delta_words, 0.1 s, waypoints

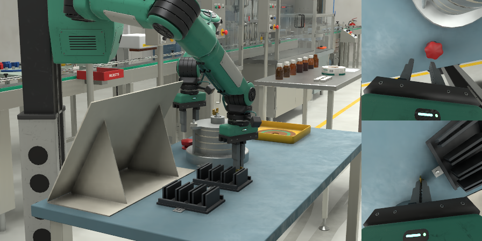R 165 451 1559, 0 100 0, -82 0 -57, 3. L 29 413 1885, 0 100 0, -80 0 -60, 39. Base. Camera 477, 0 20 98, 100 0 0

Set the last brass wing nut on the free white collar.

R up 20 tipaway 0 close 3 L right 0 B501501500
